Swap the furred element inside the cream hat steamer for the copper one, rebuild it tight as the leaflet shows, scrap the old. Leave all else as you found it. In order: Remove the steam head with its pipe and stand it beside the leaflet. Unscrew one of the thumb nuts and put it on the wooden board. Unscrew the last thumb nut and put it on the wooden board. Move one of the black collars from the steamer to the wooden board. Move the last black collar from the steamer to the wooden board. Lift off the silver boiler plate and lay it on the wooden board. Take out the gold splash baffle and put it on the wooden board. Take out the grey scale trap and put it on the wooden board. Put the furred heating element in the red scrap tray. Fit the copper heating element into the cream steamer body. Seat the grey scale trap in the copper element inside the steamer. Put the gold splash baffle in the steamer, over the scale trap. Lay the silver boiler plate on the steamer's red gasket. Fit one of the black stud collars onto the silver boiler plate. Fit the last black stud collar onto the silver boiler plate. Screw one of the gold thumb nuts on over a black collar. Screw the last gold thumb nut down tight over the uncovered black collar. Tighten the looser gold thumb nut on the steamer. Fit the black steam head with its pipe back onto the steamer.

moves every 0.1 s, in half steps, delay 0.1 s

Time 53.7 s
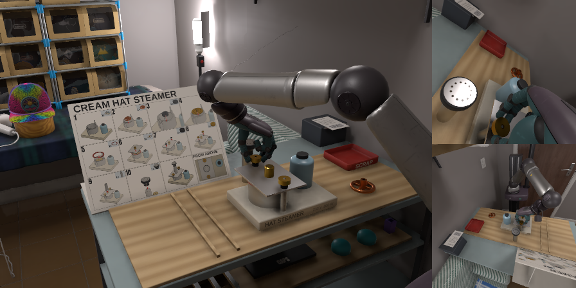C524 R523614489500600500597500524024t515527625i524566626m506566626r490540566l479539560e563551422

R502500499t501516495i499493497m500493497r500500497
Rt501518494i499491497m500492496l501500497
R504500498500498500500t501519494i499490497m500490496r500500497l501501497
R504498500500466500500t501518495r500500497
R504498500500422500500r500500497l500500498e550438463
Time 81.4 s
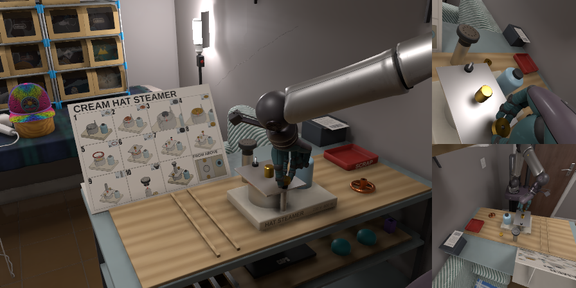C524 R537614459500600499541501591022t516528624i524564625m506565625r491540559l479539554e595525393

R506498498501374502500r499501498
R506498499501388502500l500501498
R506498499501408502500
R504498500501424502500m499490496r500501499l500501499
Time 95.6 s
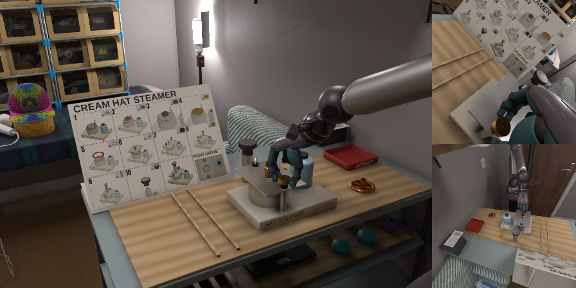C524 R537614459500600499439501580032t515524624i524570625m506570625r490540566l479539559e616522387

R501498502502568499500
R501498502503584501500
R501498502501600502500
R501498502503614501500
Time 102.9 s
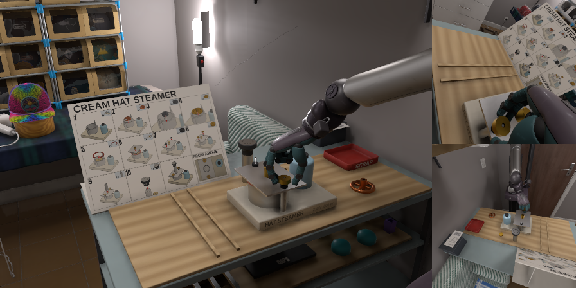C524 R538614459501600499410501544031t515524624i524570626m506570625r490541566l479540559e614522390

R499496498501562502500
R499498498500562500500
R500496500502564499500
R499498503502566499500
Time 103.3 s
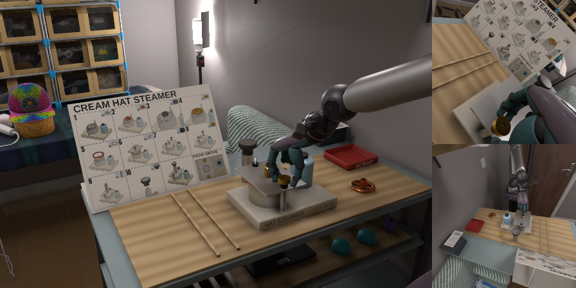C524 R538614459500600499432501574031t515524624i524570626m506570625r490541566l479539560e616522387

R499498503503568501500
R501498502503578501500
R501498502503594501500
R501498502502610499500
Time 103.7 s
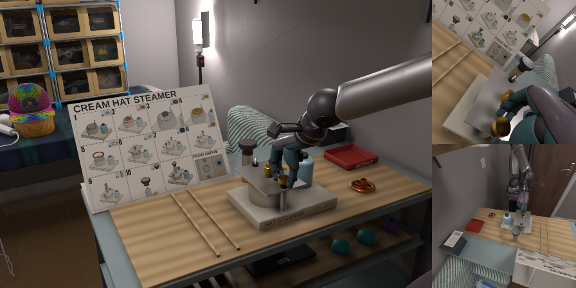C524 R537614459500600499466501594031t515524624i524570626m506570625r490541566l479539560e614522388

R501498502500620500500e403514518
R500498500500628500500
R500498500500630500500
R502500499499632498500
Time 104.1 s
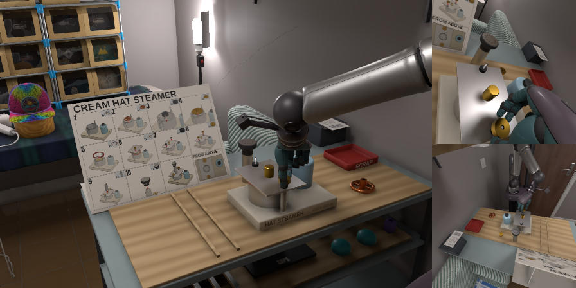C524 R537614459499600500533501594031t515524624i524570626m506570625r490541566l479539560e600524391

R502500499499632498500
R501500497499614498500
R501500497499572498500
hold
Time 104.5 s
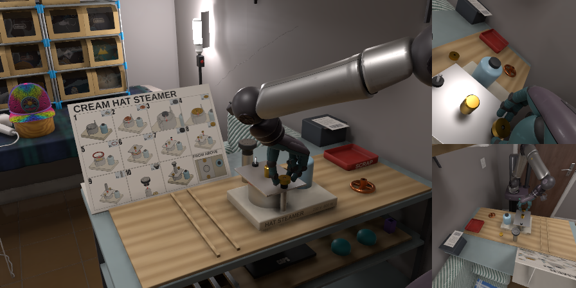C524 R537614459500600501589500546031t515524624i524570626m506570625r490541566l479539560e581530396

R504500498498510501500
hold
hold
Rt500504501i499494500m500495500
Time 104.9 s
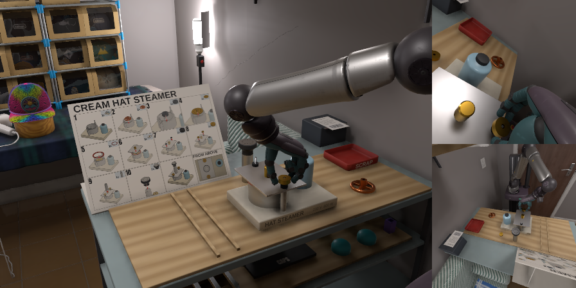C524 R537614459500600500594500533031t515524624i524570626m506570625r490541566l479539560e578532397

hold
Rt500504500i500493500m500495500
Rt500503500i500498500m500500499
Rt500508498i500495499m500496499
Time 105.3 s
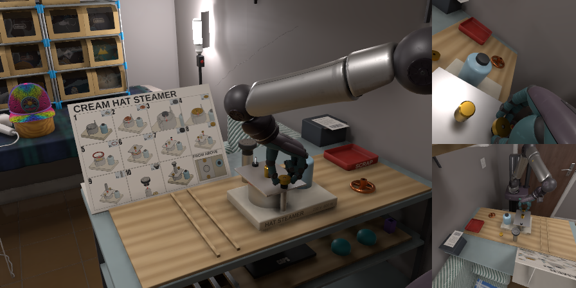C524 R537614459500600500594500533024t515527625i524565626m506566626r490541566l479539560e578532398

Rt501515496i499492497m500493497r500500497l501501498
R502498499500494500500t501517495i498490497m500491497
R502498499500460500500t501513496i498492497m500493497l501500497
R504498498500420500500r500500497l500500497
R504498498501388502500
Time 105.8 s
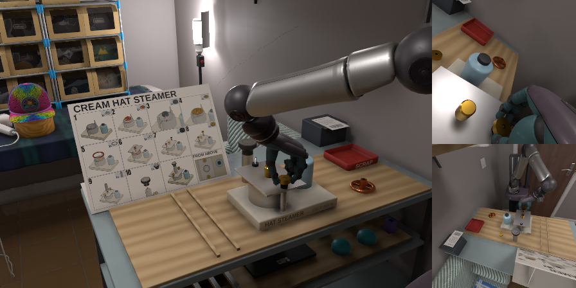C524 R537614459500600500592500539022t516529624i524565626m506566625r490541563l479539557e579532397

R504498498501374502500t501515496i499491498r500500497l500500498
R504498498500368500500t501517495m500493498r500500497l500501498
R504498498500368500500t501519494i499490497m500492497l500501498
R504498498500372500500r499501497l500501498
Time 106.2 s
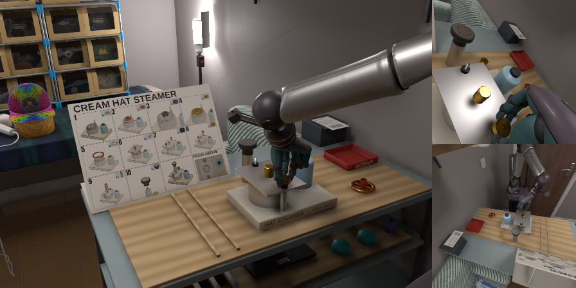C524 R537614459500600499546501589022t516528624i524564626m506565625r491540560l479540554e596525392

R506498498501376502500l500501498
R506498498501390502500
R504498500501410502500
R504498500501426502500r500501499l500501499
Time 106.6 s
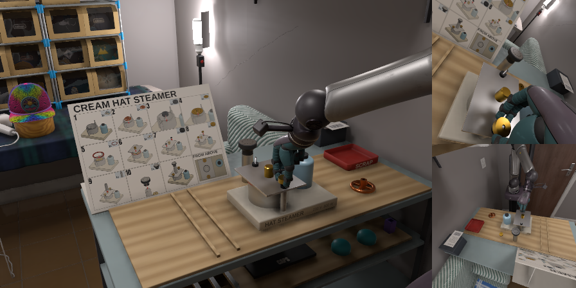C524 R537614459501600499475501597021t516529624i524564625m506566625r490541557l478541552e612522389

R504498500501432502500
R505498502501436502500
R505498502501438502500
R505498502501440502500
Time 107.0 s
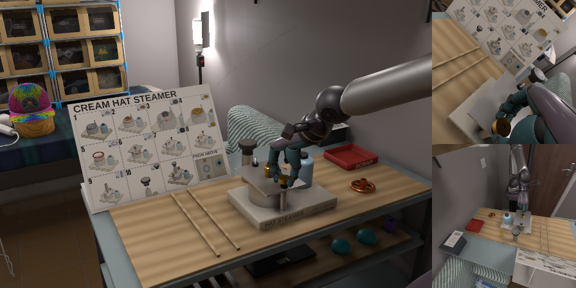C524 R537614459501600499437501577021t516529624i524564625m506566625r490542556l478542551e616522387

R503498503501440502500
R503498503500434500500
R503498501498424501500
R503498501498416501500
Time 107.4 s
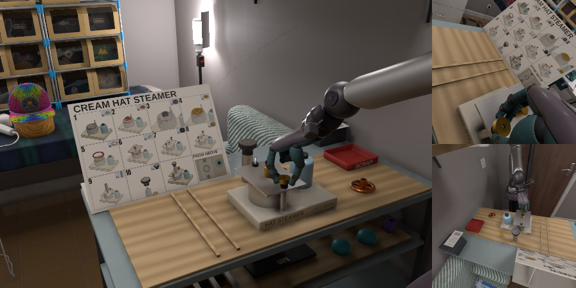C524 R537614459501600500413501550021t516529624i524564625m506566625r490542556l478542551e614522389

R503498501499404503500
R503498501499390503500
R502498504496376502500
R502496504496370502500
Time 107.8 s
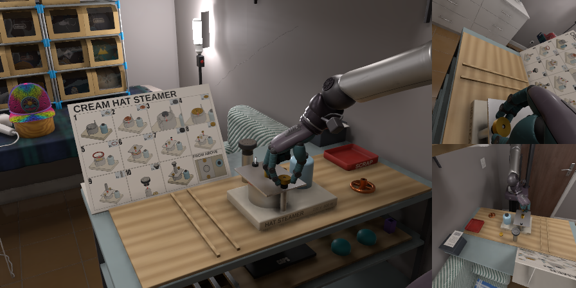C524 R538614459501600501400501498021t516529624i524564625m506566625r490542556l478542551e607523396

R501498502496368502500e426538592
R503498501498368501500
R503498501498390501500
R503496501497432499500
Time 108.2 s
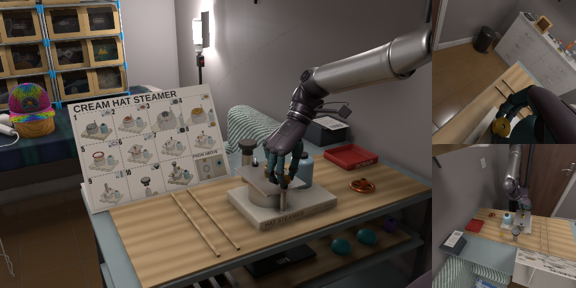C524 R538614459500600501430501429021t517529624i524564625m506565625r490542556l478542551e596528412

hold
hold
hold
R502498499t499515496i498491498m499493498r500501500
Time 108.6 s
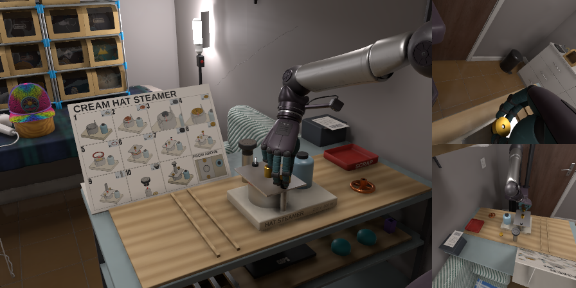C524 R538614459500600500454500411021t517529624i524564625m506565625r490542556l478542551e592531417

Rt499509498i499495499m500496499
Rt500503499i500498499m500498499
Rt500499500i500501500m500501500r500499500
Rt500497500i500503500m500503500
Rt500497500i500504500m500504500
hold
Rm500501500r500500502l500499501
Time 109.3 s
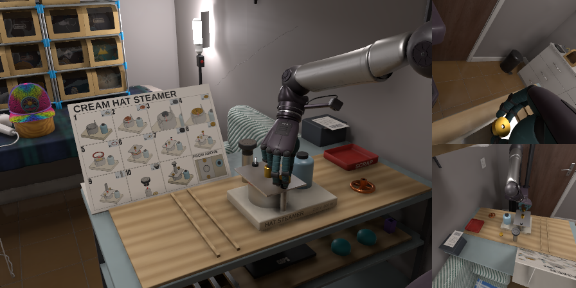C524 R537614459500600500454500411028t516525624i524568626m506568625r490542556l478542551e592532417

Rt500499500i500501500r500500504l501498503
R502498499500506500500t499499500r500499503l501498506
R502498499500542500500r500499506l500499504
R504498498500584500500i499500500r500500504
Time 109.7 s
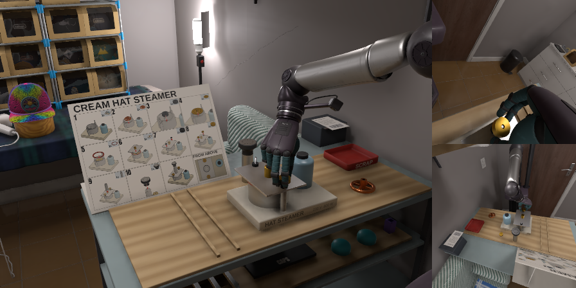C524 R537614459500600500453500412031t516524624i524570626m506570625r490541559l478540554e592531417

R504498498501616502500r500500504l500500502
R504498498501628502500
R504498498501632502500r500500502
R504498498500630500500r500500502l501500501
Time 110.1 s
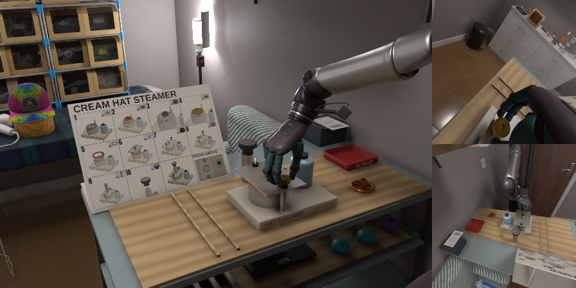C524 R537614459501600500413500451031t515524624i523570626m506570625r490541564l478540557e600526407

R504498498501618502500
R502498499503606501500r500499501l500500501
R502498499503594501500
R502496499503582501500l500499501
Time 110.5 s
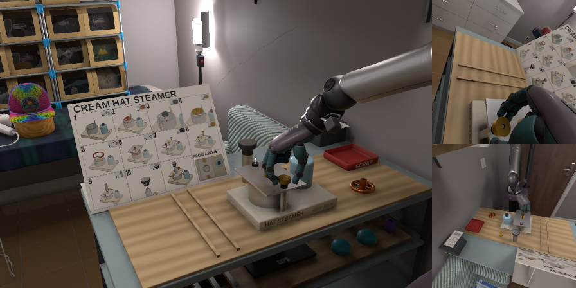C524 R538614459501600499402501520031t515524624i523570626m506570625r490541566l479540558e610522393

R500496500503572501500
R500496500503564501500
R497498499501562502500
R499498498501562502500
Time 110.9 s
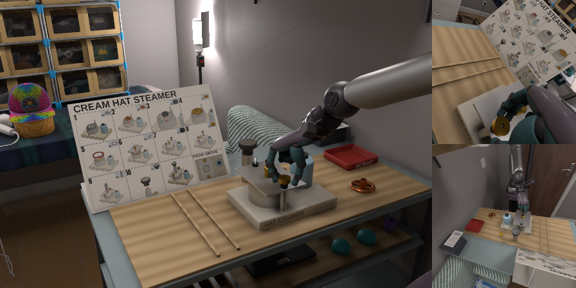C524 R538614459501600500421501561031t515524624i523570626m506570625r490540566l479539559e615522388

R499498498501564502500
R500498500502566499500
R501498502502568499500
R501498502502580499500
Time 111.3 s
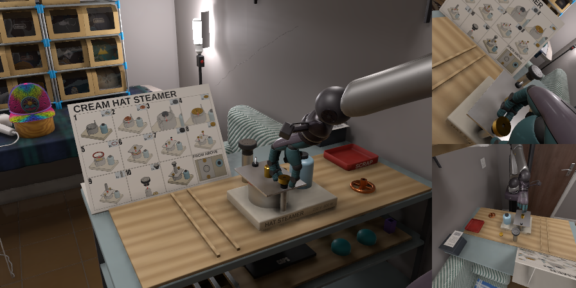C524 R537614459500600499448501586031t515524624i523570626m506570625r490540566l479539559e616522387

R501498502503594501500
R499498503503610501500
R499498503502622499500e402514516
R501498502500628500500
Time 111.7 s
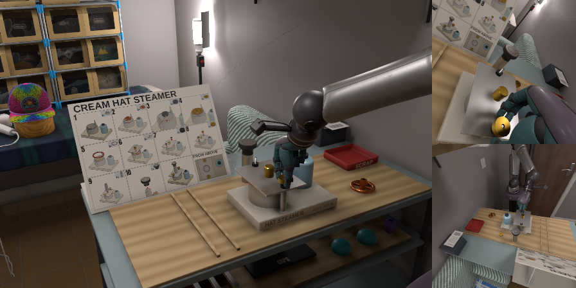C524 R537614459500600500498500600031t515524624i523570626m506570625r490540566l479539559e608522390

R502498499500632500500
R502500499500632500500
R502500499499632498500
R501500497497608499500
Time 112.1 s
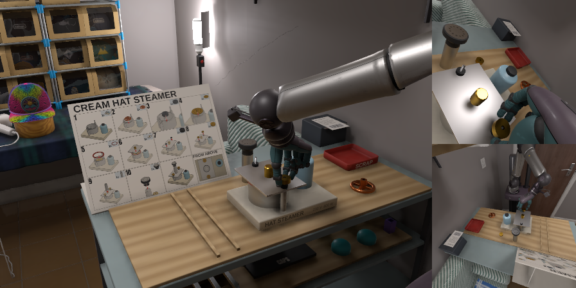C524 R537614459499600501568500574031t515524624i523570626m506570625r490540566l479539559e590527393

R501500497497568499500
hold
hold
hold
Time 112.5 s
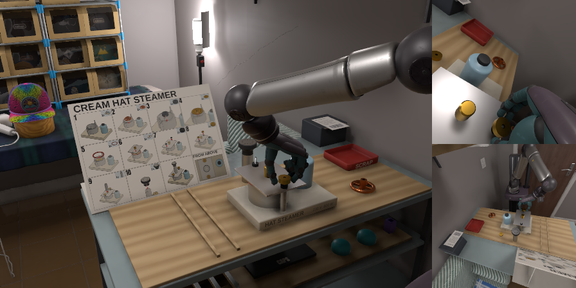C524 R537614459500600500594500534031t515524624i523570626m506570625r490540566l479539559e578532397

hold
Rt500505500i500494500m500495500
hold
Rt500505500i500494500m500495500
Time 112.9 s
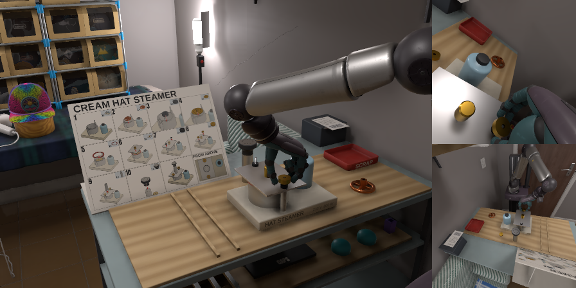C524 R537614459500600500594500533027t515526624i523567626m506568625r490540566l479539559e578532397

Rt499500500i500498500m500499500
Rt500507498i500496498m500497498r500500499
Rt501514496i499492497m500494497r500500497l501500498
Rt502519494i499490496m500491496
Ri498490497r500500497l501501497
R502498499500476500500t501517495r500500497l501500497
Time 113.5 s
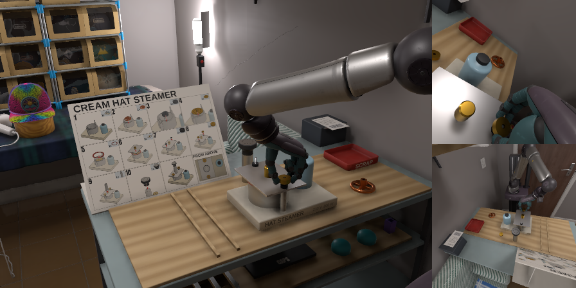C524 R537614459500600500594500533022t515529624i524565625m506566625r490540564l479539558e578532398

R504498498500436500500m499491497r500500497
R504498498501398502500r500500497l500500498
R504498498501378502500r500500497l500500498
R504498498500370500500
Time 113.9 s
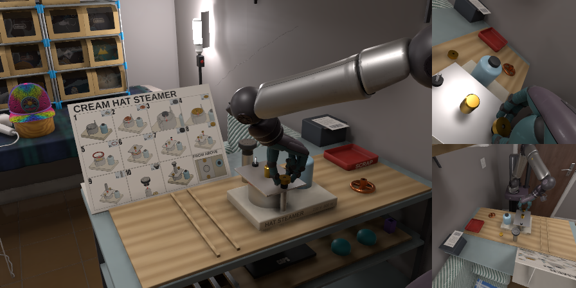C524 R537614459500600500581500559022t515529624i523565625m506566625r490540561l479539555e584529395

R504498498500368500500r500501497l500501498
R504498498500370500500
R504498498501374502500
R504498498503384501500r499501499l500501499
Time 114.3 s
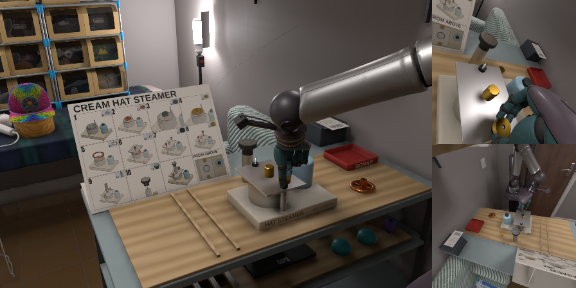C524 R537614459500600499517501599022t516528624i523565625m506565625r491540557l479540552e603523391

R504498500503402501500
R504498500501420502500
R504498500501430502500r500502499l500501499
R504498500501434502500
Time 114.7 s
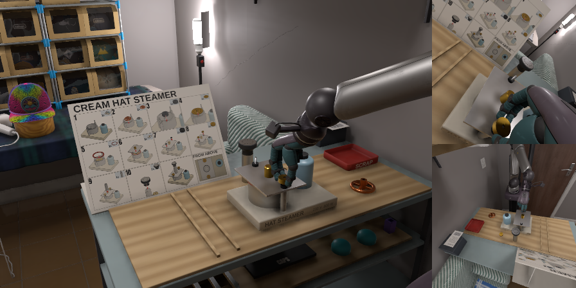C524 R537614459501600499457501590022t516528624i523565625m506565625r490541557l478541552e614522388

R504498500501436502500
R505498502501438502500
R505498502500440500500
R503498501500438500500
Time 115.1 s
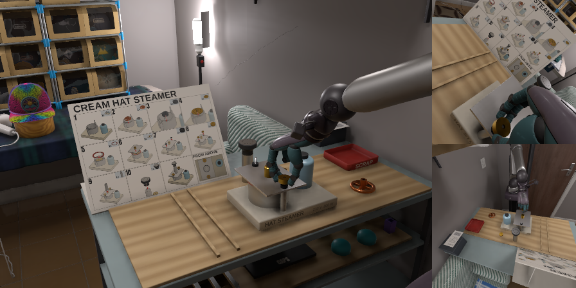C524 R537614459501600500426501567022t516528624i523565625m506565625r490543556l478542551e616522387

R503500501498428501500
R503498501499418503500
R503498501499408503500
R503498501499394503500
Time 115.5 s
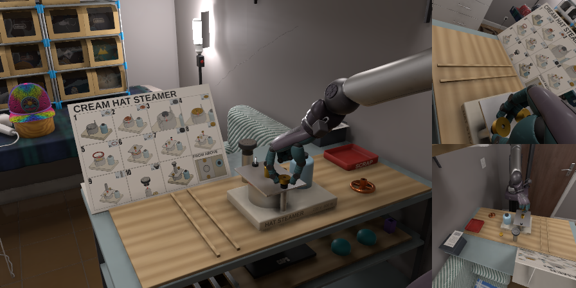C524 R538614459501600500406501533022t516529624i523565625m506565625r490543556l478542551e612522391

R503498501498382501500
R503498501498372501500
R503496501498368501500t499517495m500493498e426534592
R503496501498366501500
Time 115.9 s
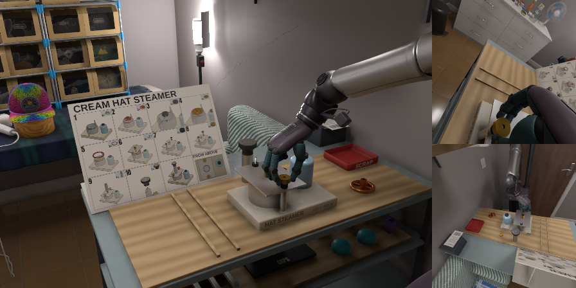C524 R538614459501600501405501468022t516528624i523565625m506565625r490543556l478542551e603525402

R503496501497376499500
R503496501497416499500
R503496501497456499500
R502496499
